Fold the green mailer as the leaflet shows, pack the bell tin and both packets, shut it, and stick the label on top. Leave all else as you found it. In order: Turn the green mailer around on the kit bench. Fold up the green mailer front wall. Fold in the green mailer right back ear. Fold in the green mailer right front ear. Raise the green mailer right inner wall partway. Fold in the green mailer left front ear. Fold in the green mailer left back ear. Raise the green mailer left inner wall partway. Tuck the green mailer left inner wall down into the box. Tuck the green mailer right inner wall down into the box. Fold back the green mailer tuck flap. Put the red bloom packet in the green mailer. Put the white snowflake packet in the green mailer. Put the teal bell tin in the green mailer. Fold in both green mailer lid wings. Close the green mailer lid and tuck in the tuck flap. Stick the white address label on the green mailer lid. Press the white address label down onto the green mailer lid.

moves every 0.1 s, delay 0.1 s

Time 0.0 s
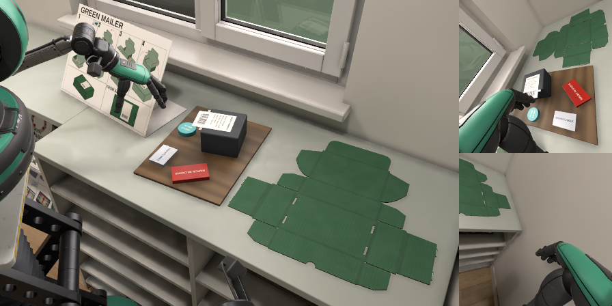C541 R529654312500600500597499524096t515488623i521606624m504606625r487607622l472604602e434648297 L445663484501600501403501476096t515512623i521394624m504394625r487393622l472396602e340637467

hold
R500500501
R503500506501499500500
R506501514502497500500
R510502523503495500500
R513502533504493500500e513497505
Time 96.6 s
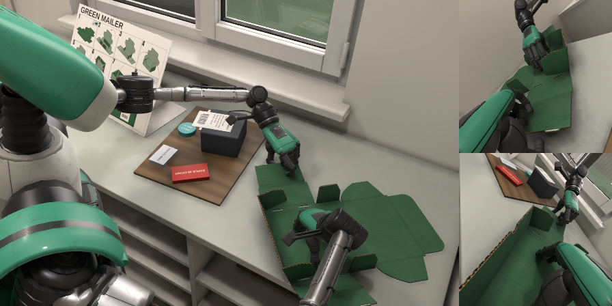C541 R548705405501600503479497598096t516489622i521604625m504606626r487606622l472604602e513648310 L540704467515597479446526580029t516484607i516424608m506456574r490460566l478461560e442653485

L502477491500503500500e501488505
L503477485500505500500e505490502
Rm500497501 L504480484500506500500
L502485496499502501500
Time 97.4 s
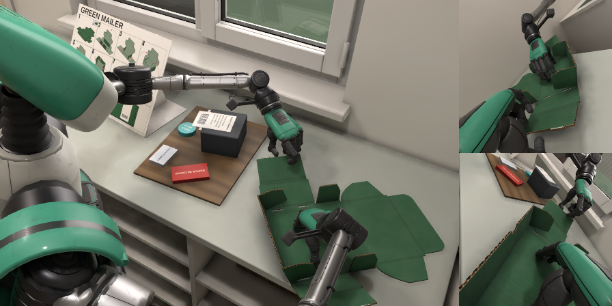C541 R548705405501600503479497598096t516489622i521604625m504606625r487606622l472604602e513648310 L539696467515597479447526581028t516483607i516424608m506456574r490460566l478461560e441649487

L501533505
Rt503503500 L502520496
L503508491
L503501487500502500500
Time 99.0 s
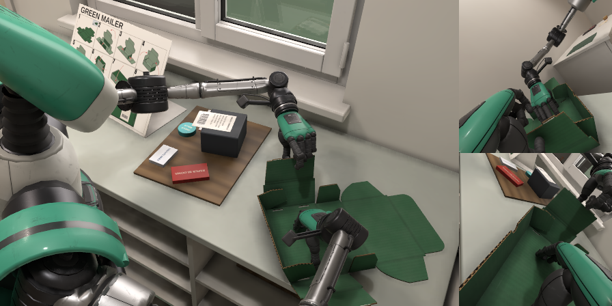C541 R548705405501600503479497598096t516489622i521604625m504607625r487606622l472604602e513648310 L542676442512587452480549585028t516483607i516424608m506456574r490460566l478461560e452650477

L499477507514503504500
L503485490515500504500
L508496478516500503500
L515505483515499498500
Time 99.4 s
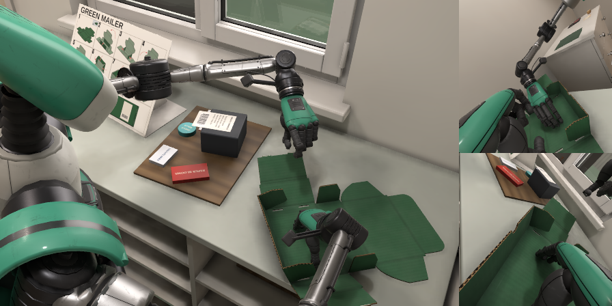C541 R548705405501600503479497598096t516489622i521604625m504607625r487606622l472604602e513648310 L541669443506595471482530594027t516482606i516424608m506456574r490460566l478461560e455639478

L520510495514498493500
Rm500495502 L523513502513498490500
L523514503513498489500
L523514502513498489500
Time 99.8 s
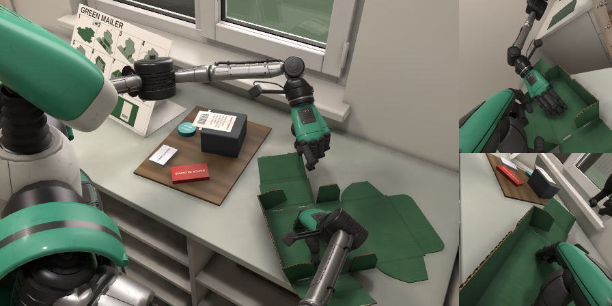C541 R548705405501600503479497598096t516489622i521604625m504607625r487606622l472604602e513648310 L549673441516598491481512598027t516482606i516424608m506456574r490460566l478461560e459636475

Rm499495502 L522513501512498490500
L515508501508499494500
hold
hold
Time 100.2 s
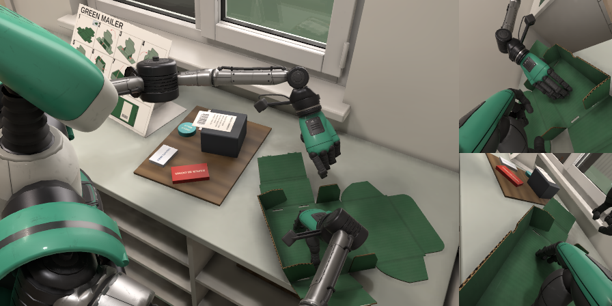C541 R548705405501600503479497598096t516489622i521604625m504607625r487606622l472604602e513648310 L557676442527596506480499598027t516482606i516424608m506456574r490460566l478461560e461636472

hold
L501501501
hold
hold
hold
hold
Rm499494502
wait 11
Rt502503501
hold
hold
Rt502503501m499494502
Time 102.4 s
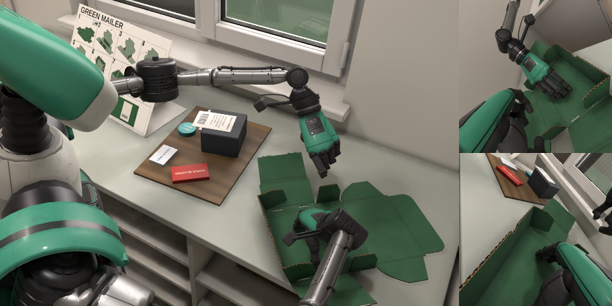C541 R548705405501600503479497598096t516489622i521604625m504606625r487606622l472604602e513648310 L556676442527596506480500598027t516482606i516424608m506456574r490460566l478461560e460636472

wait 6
Rm500495502
hold
hold
hold
hold
Rm499495501
hold
hold
hold
hold
hold
Rm500496502
hold
hold
hold
hold
hold
Rm500496502
Rm499496503
hold
hold
hold
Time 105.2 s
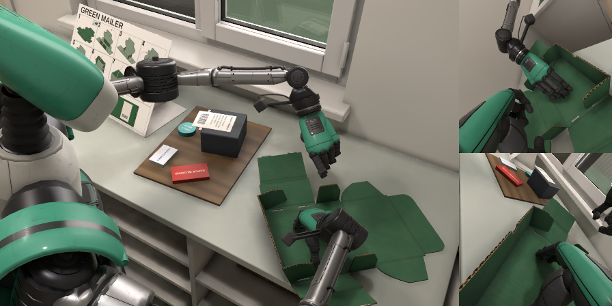C541 R548705405501600504479497598096t516489622i521604625m504606626r487606622l472604602e513648310 L556676442527596506480500598027t516482606i516424608m506456574r490460566l478461560e460636472

hold
hold
Rm499496501
hold
hold
hold
Rm500496501
hold
hold
hold
hold
hold
hold
hold
hold
Rm499496502
hold
Rt503503500
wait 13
Rm500495503
hold
hold
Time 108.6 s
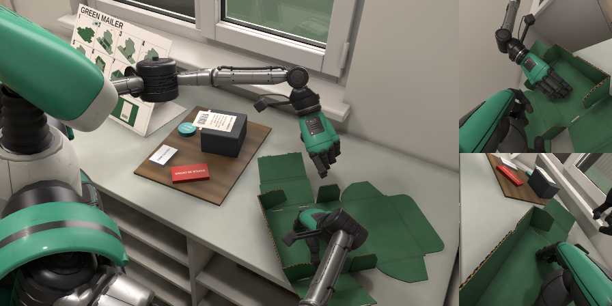C541 R548705405501600503479497598096t516489622i521604625m504607625r487606622l472604602e513648310 L556676442527596506480500598027t516482606i516424608m506456574r490460566l478461560e460636472

Rm499495502
hold
hold
Rm499495501
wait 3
